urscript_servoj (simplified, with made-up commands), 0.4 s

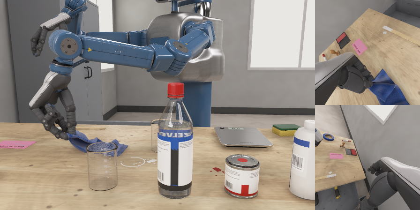R joints 86 30 -67 103 56 -97 64, 777 -64 1225, 0 0 -100, 100 0 0, 136, tips 21 -15 175, 30 148 177, 6 149 178, -18 150 173, -40 147 146. L joints 69 28 -44 43 61 -88 -46, 914 421 965, -24 29 -93, -59 71 38, 0, tips 20 -55 177, 33 -70 178, 10 -73 179, -15 -61 79, -32 -59 72. Torso joints 434. Camera 1197 1218 1199, -62 -76 -18, -77 63 0
right: servoj([1.4999, 0.5228, -1.1637, 1.8040, 0.9729, -1.6987, 1.1115])
right: rq_move(0)
right: set_thumb([0.021, -0.015, 0.175])
right: set_index([0.030, 0.148, 0.177])
right: set_middle([0.006, 0.149, 0.178])
right: set_ring([-0.018, 0.150, 0.173])
right: set_little([-0.040, 0.147, 0.146])
left: servoj([1.2052, 0.4894, -0.7615, 0.7448, 1.0688, -1.5337, -0.8063])
left: rq_move(255)
left: set_thumb([0.020, -0.055, 0.177])
left: set_index([0.033, -0.070, 0.178])
left: set_middle([0.010, -0.073, 0.179])
left: set_ring([-0.015, -0.061, 0.079])
left: set_little([-0.032, -0.059, 0.072])
set_torso([0.434])

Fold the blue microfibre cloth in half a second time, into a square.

left: servoj([1.2042, 0.4923, -0.7606, 0.7473, 1.0691, -1.5351, -0.8062])
left: set_thumb([0.026, -0.097, 0.157])
left: set_index([0.027, -0.049, 0.169])
left: set_middle([0.006, -0.051, 0.166])
left: set_ring([-0.015, -0.062, 0.079])
left: set_little([-0.031, -0.059, 0.072])
